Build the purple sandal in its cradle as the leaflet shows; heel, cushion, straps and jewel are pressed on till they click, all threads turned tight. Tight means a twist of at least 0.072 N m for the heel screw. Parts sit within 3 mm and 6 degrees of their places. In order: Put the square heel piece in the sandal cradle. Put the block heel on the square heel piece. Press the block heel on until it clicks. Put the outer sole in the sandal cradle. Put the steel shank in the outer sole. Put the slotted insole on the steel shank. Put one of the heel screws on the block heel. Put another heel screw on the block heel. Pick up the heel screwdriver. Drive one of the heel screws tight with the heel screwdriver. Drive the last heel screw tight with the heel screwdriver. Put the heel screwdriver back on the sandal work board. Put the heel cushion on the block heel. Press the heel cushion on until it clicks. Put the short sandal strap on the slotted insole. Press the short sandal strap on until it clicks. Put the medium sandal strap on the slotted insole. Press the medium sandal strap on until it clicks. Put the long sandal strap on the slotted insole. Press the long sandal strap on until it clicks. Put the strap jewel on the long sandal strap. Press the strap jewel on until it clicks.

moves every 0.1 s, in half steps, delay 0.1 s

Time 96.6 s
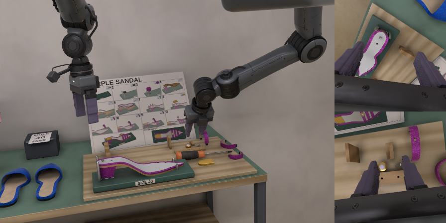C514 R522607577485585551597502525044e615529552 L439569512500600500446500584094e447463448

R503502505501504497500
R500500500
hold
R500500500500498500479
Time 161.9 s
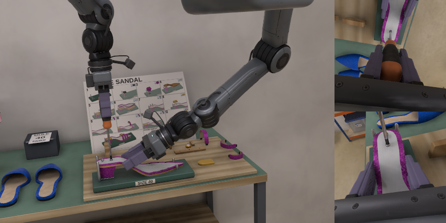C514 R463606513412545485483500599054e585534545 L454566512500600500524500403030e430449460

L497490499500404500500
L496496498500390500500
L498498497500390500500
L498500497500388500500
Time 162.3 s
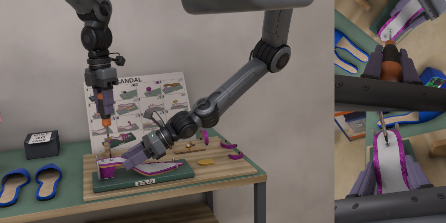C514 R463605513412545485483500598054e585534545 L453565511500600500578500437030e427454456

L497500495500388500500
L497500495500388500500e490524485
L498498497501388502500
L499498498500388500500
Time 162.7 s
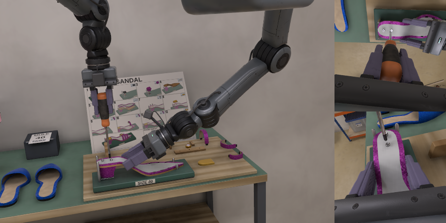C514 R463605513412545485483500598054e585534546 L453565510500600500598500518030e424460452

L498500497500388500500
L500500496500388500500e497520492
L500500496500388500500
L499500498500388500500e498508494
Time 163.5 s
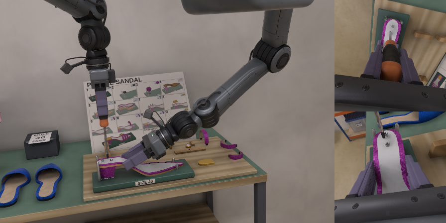C514 R463605513412545485483500598054e585534545 L452564509499600500467500594030e423467448

L499498498500388500500e500496500
L499500498500388500500
L498498501500388500500e500496500
L501500497500388500500e499496498
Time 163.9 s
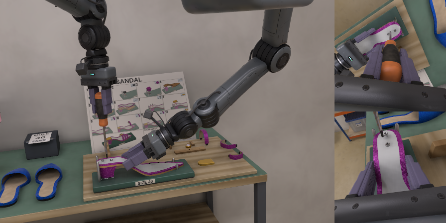C514 R463605513412545485483500598054e585534545 L452564509499600500407499536030e423467448

L498498501500396500500
L499500498500436500500
L499500498500478500500
L500500500
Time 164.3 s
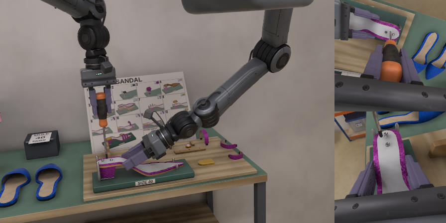C514 R463605513412545485483500598054e585534545 L451564508499600499405499467030e423468448

hold
L499498503
L487500506
L476500511
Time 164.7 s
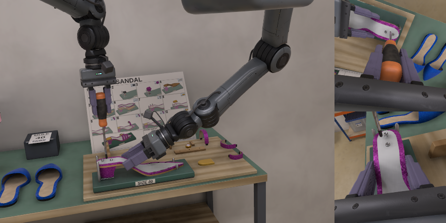C514 R463605513412545485483500598054e585534545 L451564509500600499406499466030e423468448

L482500509
L495500503
L500506500
L500510500e500498500
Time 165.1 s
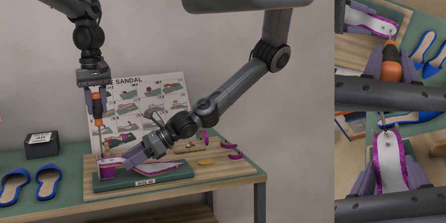C514 R463605513412545485483500598054e585534545 L448564510500600499406499466030e423468448

L502512499
L500512500500508500500
L502512499502544499500
L501512497503584501500
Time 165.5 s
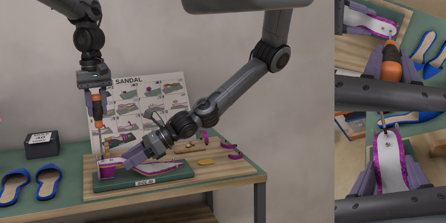C514 R463606513412545485483500598054e585534545 L448565510500600499405499468030e423468449

L502510496501602502500e500478504
L502510499501606502500e503474508
L501510497500606500500e504478510
L501510497500606500500e505478508
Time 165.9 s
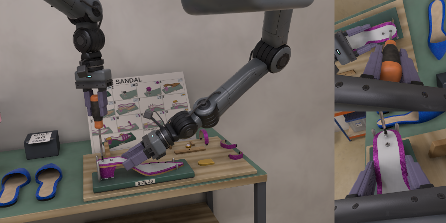C514 R463606513412545485483500598054e585534545 L448566510500600499407500538030e423463450

L501510497501606502500e504478510
L501510497501608502500e504476510
L499510498501608502500e504476510
Re498498501 L499510498501606502500e507476512
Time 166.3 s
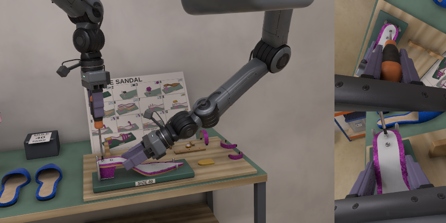C514 R463606513412545485483500598054e585534545 L448566510500600500464500593030e424457452

L499510498501606502500e506476510
L499508498501606502500e510476512
L500510500501606502500e511478514
L498510501501606502500e504494507
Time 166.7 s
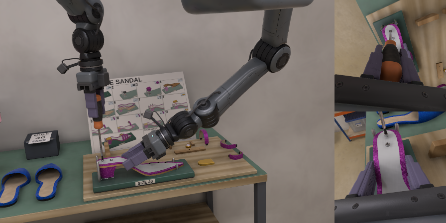C514 R463606513412545485483500599054e585534546 L447566510500600500542500591030e426451454

L500510500501606502500e497508499
L498510501503606501500e496508498
Re500500500 L498508501502606499500e498510497
L500508500501606502500e501504502
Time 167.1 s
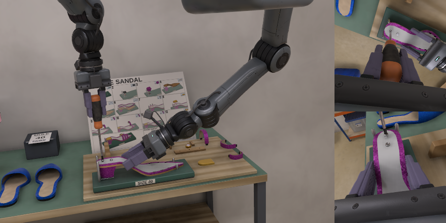C514 R463606513412545485483500599054e584533545 L447566510500600500595500532030e427450455

L501508502501606502500e502504503
L501508502503606501500e501504502
L501508502503606501500e501504502
L501508502503606501500e502500503
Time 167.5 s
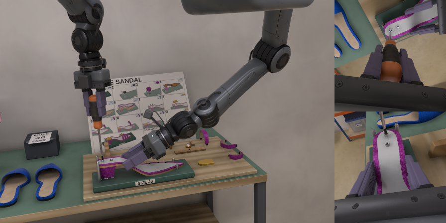C514 R463606513412545485483500599054e585534546 L447566510501600499589499454030e427450456

L501508502502606499500e502504503
L503508501503600501500e503500505
L503508501503562501500e504496507
Le502500503
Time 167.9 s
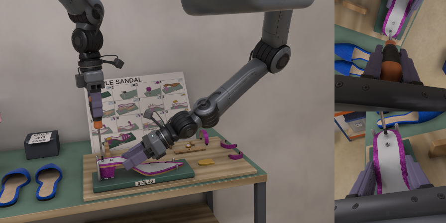C514 R463606513412545485483500599054e585534546 L447566510501600499530499405030e428449457

hold
L502508499503502501500
hold
hold
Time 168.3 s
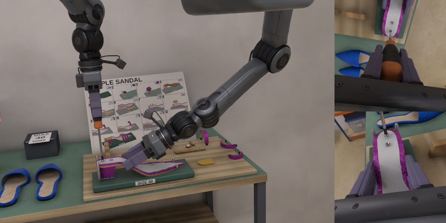C514 R463606513412545485483500599054e585534546 L447566510501600499521499402030e428448457

L501502502501488502500
L500494500501470502500
L500492500502436499500
L499492498502404499500
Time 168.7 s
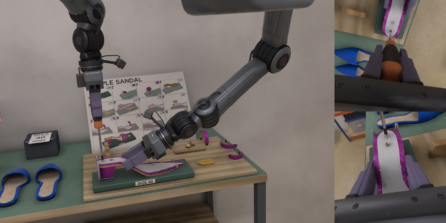C514 R463605513412545485483500599054e585534546 L447565510500600499531499405030e428449456

L499496498500392500500
R500500500 L499500498500390500500
L499500498500388500500
L499500498500388500500
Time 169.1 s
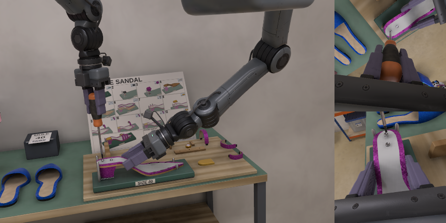C514 R463605513412545485483500598054e585534546 L447564510501600500589500455030e424455452

L502500499500388500500e494524490
L502500499500388500500
L500500500500388500500
L501500497500388500500
